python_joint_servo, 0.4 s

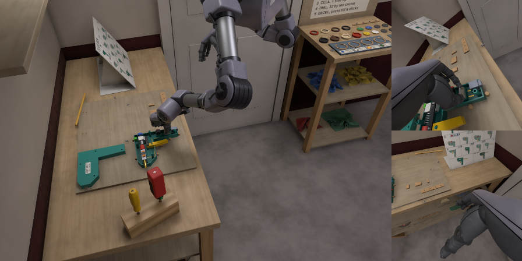R joints -29 1 136 -157 91 -165, 222 -64 1049, -37 44 -82, 92 6 -39, 96, tips 15 -12 123, 26 105 124, 5 106 125, -16 106 122, -40 102 103. L joints -49 43 116 47 -25 -23, 223 370 912, 3 -3 -100, -86 51 -4, 7, tips 14 -32 124, 22 -61 126, 5 -45 63, -12 -43 56, -28 -40 51. Torso joints 730. Base. Camera -431 1170 1846, 39 -62 -68, -87 -50 -4
right.servo_j([-0.503, 0.023, 2.379, -2.734, 1.584, -2.882])
right.gripper.move(0.096)
right.move_thumb(0.015, -0.012, 0.123)
right.move_index(0.026, 0.105, 0.124)
right.move_middle(0.005, 0.106, 0.125)
right.move_ring(-0.016, 0.106, 0.122)
right.move_little(-0.040, 0.102, 0.103)
left.servo_j([-0.850, 0.745, 2.032, 0.824, -0.438, -0.408])
left.gripper.move(0.007)
left.move_thumb(0.014, -0.032, 0.124)
left.move_index(0.022, -0.061, 0.126)
left.move_middle(0.005, -0.045, 0.063)
left.move_ring(-0.012, -0.043, 0.056)
left.move_little(-0.028, -0.040, 0.051)
torso.move(0.730)
base.move(0.000, 0.000, 0.000)

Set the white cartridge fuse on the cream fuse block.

left.servo_j([-0.848, 0.742, 2.030, 0.823, -0.440, -0.410])
left.gripper.move(0.012)
left.move_thumb(0.014, -0.027, 0.124)
left.move_index(0.022, -0.066, 0.126)
